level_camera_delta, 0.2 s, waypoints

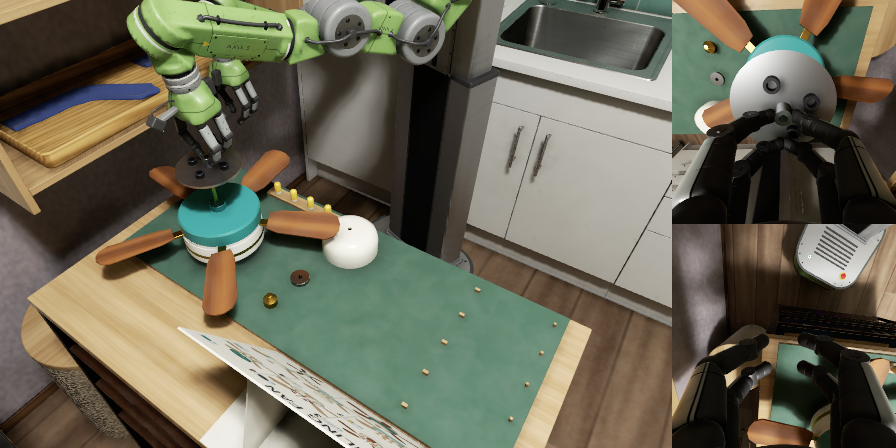R -268 649 1085, 0 100 0, 89 0 -45, 31, tips 18 -24 146, 18 23 146, -18 23 146, -18 -23 146. L -249 539 770, 9 99 12, -78 0 62, 13, tips 19 13 146, 18 -16 146, -18 -5 145, -18 6 145. Base. Camera 786, -2 69 72, 100 3 0

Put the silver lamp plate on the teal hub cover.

R501500500500500500501t500500500i500500500m500500500r500500500 L498505500499500501487t500486494i500521491m500518490r500482490 B500500500
